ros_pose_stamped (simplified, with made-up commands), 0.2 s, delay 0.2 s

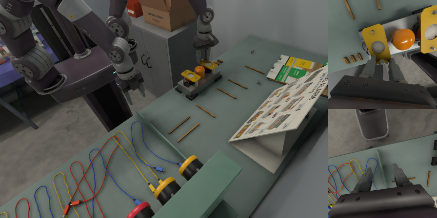R 315 59 141, 0 0 -100, 2 100 0, 57. L 309 492 111, 0 -1 -100, -45 -89 1, 37. Base. Camera 812 -111 618, -56 34 -75, 63 76 -13
right_pose: {position: {x: 0.3152, y: 0.0591, z: 0.1412}, orientation: {x: -0.009, y: -1.000, z: -0.002, w: 0.001}}
right_gripper: {position: 0.0569}
left_pose: {position: {x: 0.3090, y: 0.4920, z: 0.1111}, orientation: {x: 0.973, y: -0.232, z: -0.001, w: 0.004}}
left_gripper: {position: 0.0374}
base: {forward: 0.0000, left: 0.0000, turn_left: 0.000}

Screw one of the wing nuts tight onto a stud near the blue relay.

right_pose: {position: {x: 0.3152, y: 0.0590, z: 0.1413}, orientation: {x: -0.009, y: -1.000, z: -0.002, w: 0.001}}
left_pose: {position: {x: 0.3083, y: 0.4917, z: 0.1116}, orientation: {x: 0.978, y: 0.208, z: 0.001, w: 0.002}}
base: {forward: 0.0000, left: 0.0001, turn_left: 0.000}
